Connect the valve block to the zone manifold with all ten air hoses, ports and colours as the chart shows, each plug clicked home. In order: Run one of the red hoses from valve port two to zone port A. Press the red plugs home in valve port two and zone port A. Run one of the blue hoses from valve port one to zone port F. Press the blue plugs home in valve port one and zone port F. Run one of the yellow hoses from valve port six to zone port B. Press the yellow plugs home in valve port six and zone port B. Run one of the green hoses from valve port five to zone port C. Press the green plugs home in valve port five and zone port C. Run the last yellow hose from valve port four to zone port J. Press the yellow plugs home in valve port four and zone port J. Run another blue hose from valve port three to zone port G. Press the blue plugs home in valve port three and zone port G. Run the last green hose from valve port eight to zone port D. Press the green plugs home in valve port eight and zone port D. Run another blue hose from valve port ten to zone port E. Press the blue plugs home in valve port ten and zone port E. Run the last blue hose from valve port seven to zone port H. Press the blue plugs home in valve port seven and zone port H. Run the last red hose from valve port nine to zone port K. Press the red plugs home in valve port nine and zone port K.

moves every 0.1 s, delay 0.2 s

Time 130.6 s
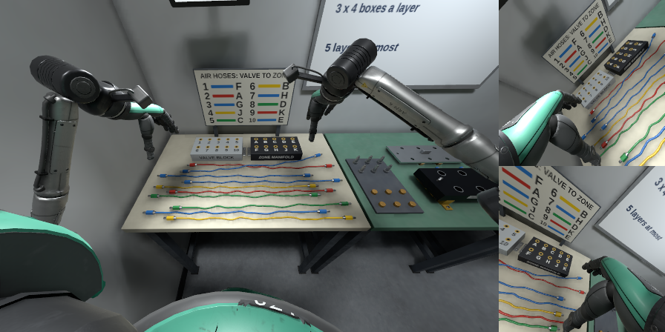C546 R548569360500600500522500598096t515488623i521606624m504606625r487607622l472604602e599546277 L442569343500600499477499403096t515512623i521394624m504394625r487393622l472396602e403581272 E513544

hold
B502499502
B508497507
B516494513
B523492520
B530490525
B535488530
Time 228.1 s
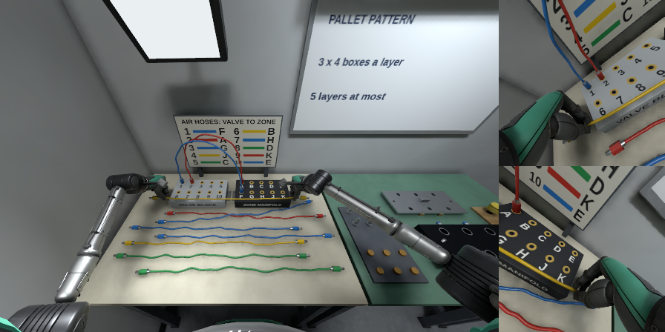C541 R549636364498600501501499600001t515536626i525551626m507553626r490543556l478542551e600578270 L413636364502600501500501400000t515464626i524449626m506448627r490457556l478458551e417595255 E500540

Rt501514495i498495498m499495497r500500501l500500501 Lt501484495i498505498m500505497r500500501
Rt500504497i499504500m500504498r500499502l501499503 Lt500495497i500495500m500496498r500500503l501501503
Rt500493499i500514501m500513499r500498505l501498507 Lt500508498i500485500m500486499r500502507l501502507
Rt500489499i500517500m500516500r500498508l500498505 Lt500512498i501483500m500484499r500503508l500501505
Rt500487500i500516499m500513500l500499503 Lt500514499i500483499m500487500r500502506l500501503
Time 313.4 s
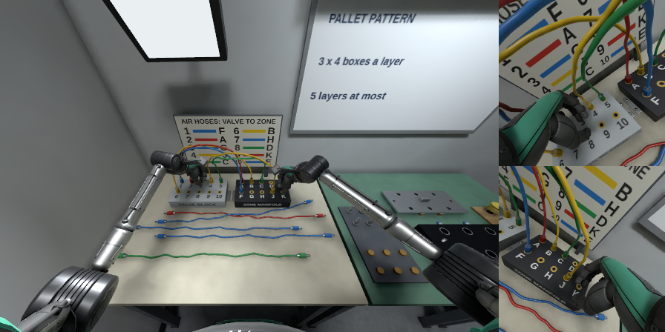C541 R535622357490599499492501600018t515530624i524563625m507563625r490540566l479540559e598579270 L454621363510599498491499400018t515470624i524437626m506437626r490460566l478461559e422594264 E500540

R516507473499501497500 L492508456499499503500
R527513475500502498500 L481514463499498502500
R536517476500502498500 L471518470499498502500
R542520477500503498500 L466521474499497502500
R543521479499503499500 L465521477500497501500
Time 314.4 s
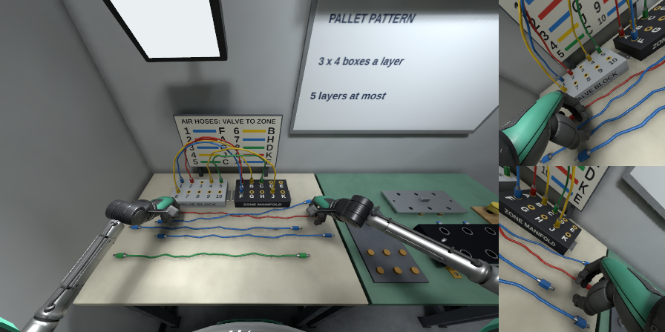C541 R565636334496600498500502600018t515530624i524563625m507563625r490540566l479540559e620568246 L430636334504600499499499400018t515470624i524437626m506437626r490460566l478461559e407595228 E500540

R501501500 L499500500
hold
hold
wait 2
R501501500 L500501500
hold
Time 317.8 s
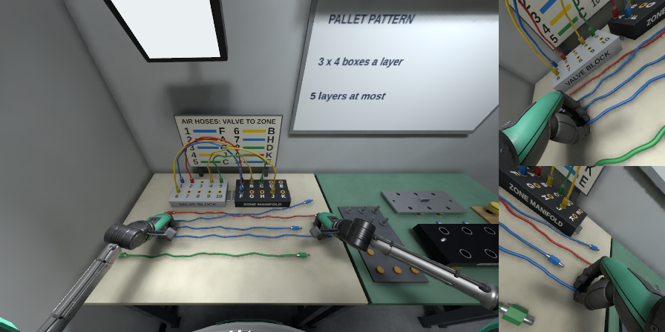C541 R566647327497600499501502600003t515535626i525552626m507553626r490540566l479540559e620570242 L429647326503600499500499400003t515464625i524446626m506445625r490460566l478461559e409595220 E500540

Rt501513497i498496499m499496498 Lt500498499i500507498m500506499
Rt501518495i497494498m499494497r500500497l500500498 Li500503499m500507499
Rt502521494i497493497m499494496 Lt500491498i499503499m499502499
Rl501500497 Lt500486497i498504499m499503498r500500498l501500499
Rr500500497 Lt501483495i497506498m499504497r500500497l501500497
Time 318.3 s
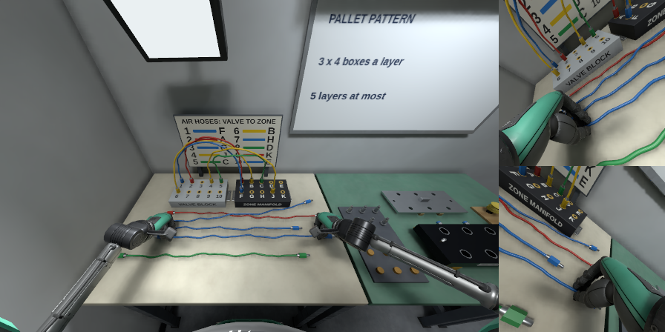C541 R566647327497600499500501600002t514535626i524551626m506552626r490540564l479540558e620570242 L429647327503600499500499400002t515466626i525449626m507449626r490460566l478461559e409595220 E500540

Ri498492497l501500498
Lt501484495i498507498m499506497r500500497
Rr500500497l500500498 Lr500500497l501499498
Ll501499498
Rr500500497l500500498 Lr500500497l500499498
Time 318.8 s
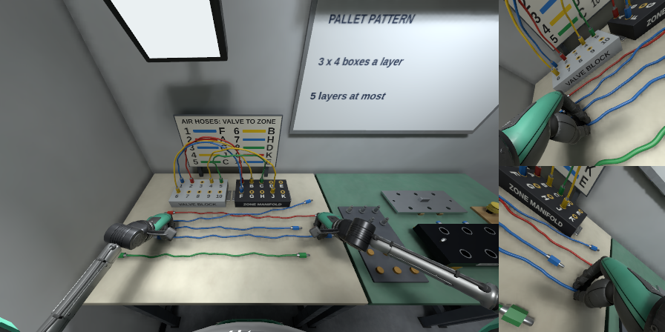C541 R566647327497600499500501600001t514535626i525551626m506553626r491540561l479540555e620570242 L429647326503600499500499400001t515465626i524449626m506448626r490460562l479461556e409595220 E500540

Ll500500498
Rr499501498l500501498 Lr500499497l500500498
Ll500499498
R500503499 L500502499r500499498l500499498
R500499499r500501499l500501499 L501497500r500499498
R499491502e503494503 L500489503l500499499
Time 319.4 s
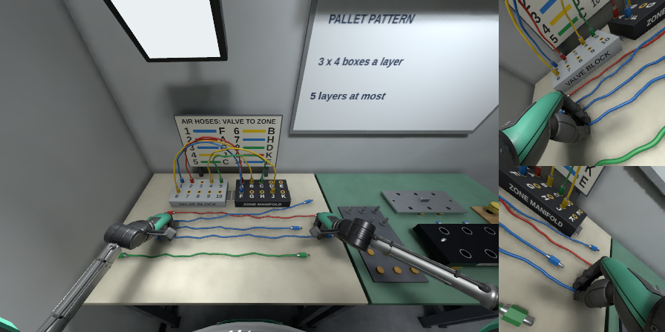C541 R566647327497600499501501600001t515536626i525551626m506553626r490541557l479541552e620570242 L429647326503600498500498400001t515465626i524449626m506448626r490459558l478459552e409595220 E500540

R496481507r500501499l500501499e503493506 L498479507r500499499
R492474516501500500500r500502499 L494474516r499498499
R487472526 L489474526501500500500
R484473535 L484474536
R483474540501500499500 L482474541501500501500
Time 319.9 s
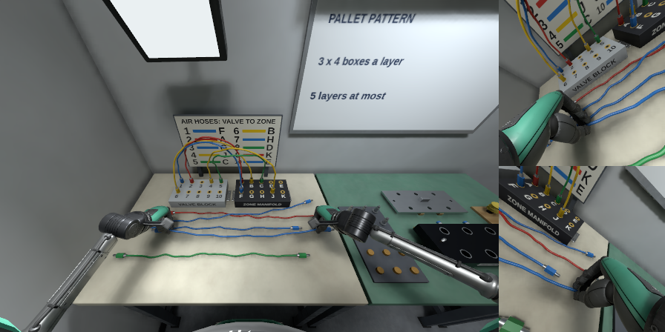C541 R563638333497600499501501600001t515536626i525551626m506553626r490543556l478542551e619569246 L427637332503600499500499400001t515465626i524449626m506447626r490457556l478458551e406594226 E500540

R482478542 L481477543
R482482542 L481483542
R482491541501500500500 L482492539501500500500
R482502539 L484501536502500501500
R485511531502500499500 L487511529
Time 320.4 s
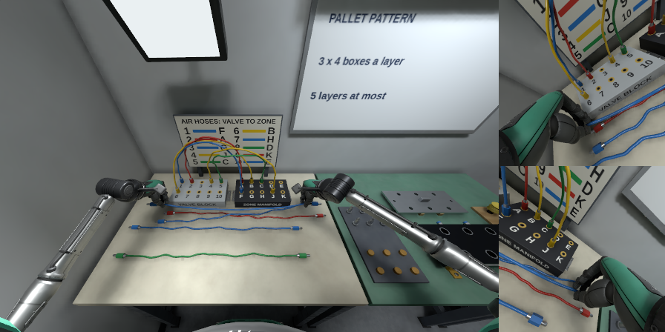C541 R554628354498600500501500600001t515536626i525551626m506553626r490543556l478542551e607577261 L418628353502600499500499400001t515465626i524449626m506447626r490457556l478458551e405591247 E500540

R490517521 L491517519
R496517511 L496517509501500500500
R499514503 L499513503
R500508499 L500508500
hold
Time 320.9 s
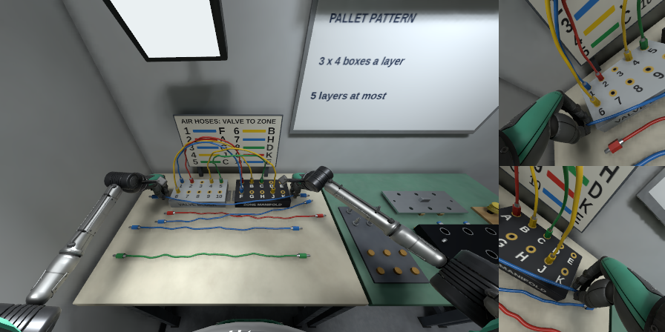C541 R549635364499600501500499600001t515536626i525550626m506553626r490543556l478542551e598581268 L414635363502600501500501400001t515465626i524449626m506447626r490457556l478458551e408590254 E500540

hold
R500500500
hold
hold
hold
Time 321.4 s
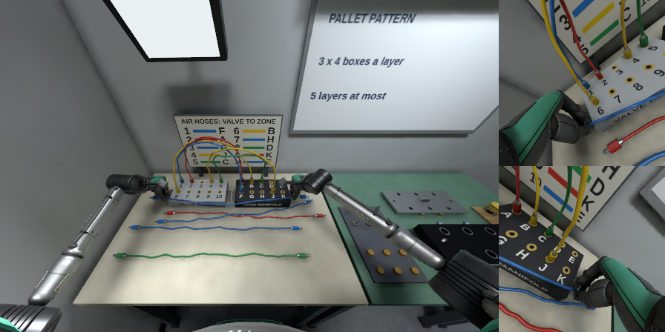C541 R549636364499600501500499600001t515535626i525550626m506553626r490543556l478542551e598581268 L414636363502600501500501400001t515465626i524449626m506447626r490457556l478458551e408591254 E500540

hold
hold
hold
hold
hold
